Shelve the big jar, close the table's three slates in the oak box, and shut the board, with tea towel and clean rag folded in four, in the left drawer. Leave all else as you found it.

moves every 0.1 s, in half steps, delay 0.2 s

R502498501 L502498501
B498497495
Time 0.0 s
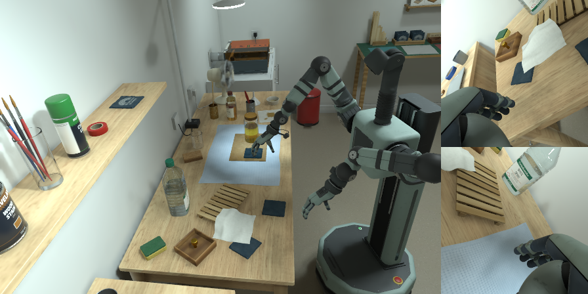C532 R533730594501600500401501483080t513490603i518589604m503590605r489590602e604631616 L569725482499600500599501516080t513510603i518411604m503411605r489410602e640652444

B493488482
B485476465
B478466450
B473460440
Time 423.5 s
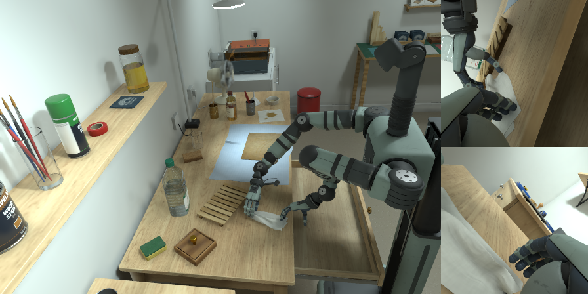C532 R512759520484593466462462416052t513507604i518572606m503572605r489572603e579681578 L554763508476595480590515460080t512510603i517417606m503410605r489410603e565668491

hold
R502502496
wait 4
R501500498
hold
hold
R504502497 Li502508502
hold
R501500498t500499499
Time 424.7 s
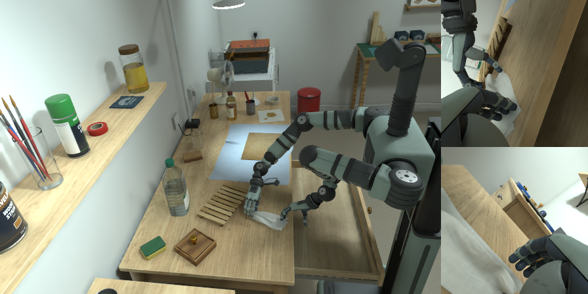C532 R512759520484593466462462416052t513507605i518572606m503572605r489572603e579681578 L554763508476595480590515460080t512510603i517417606m503410605r489410603e565668491

hold
R501502498
hold
hold
hold
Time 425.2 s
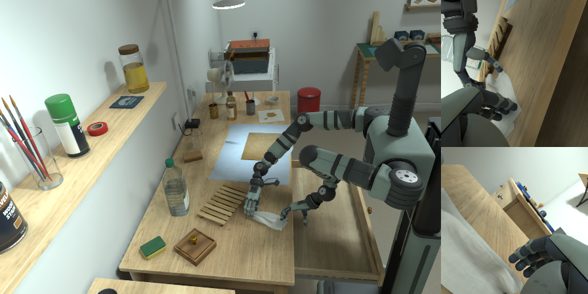C532 R512759520484593466462462416052t513507604i518572606m503572605r489572603e579681578 L554763508476595480590515460080t512510603i518417606m503410605r489410603e565668491

Li501507501
hold
Rt500498501
hold
L503504495499502497500
L503504493
L504504491496504498500i501508502
L505502489496506498500
L505502489496508498500
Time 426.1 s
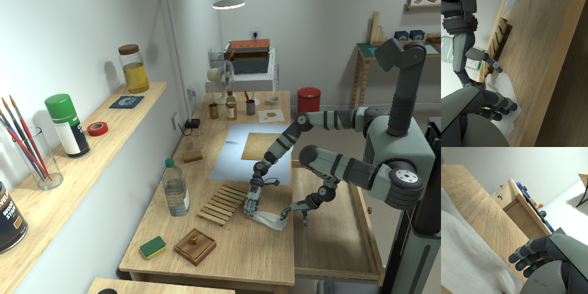C532 R512759520484593466462462416052t513507605i518572606m503572605r489572603e579681578 L554763508475595480590515458080t512510603i518417606m503410605r489410603e565668491

L506504487498508499500i500507501
R502500496 L506504487498506499500
L508502488496506498500i500505501
L505502489498508499500
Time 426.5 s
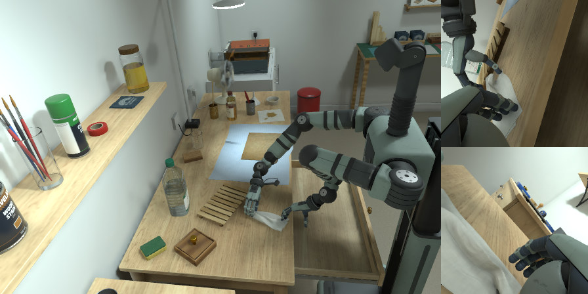C532 R512759520484593466462462416052t513507605i518572606m503572605r489572603e579681578 L555762506473594480587515453080t512510603i518419606m503410605r489410603e565668491

L505502489498508499500i500504500
L506502487498506499500i500503500
L505502489498506499500
L504502491498506499500i501502500
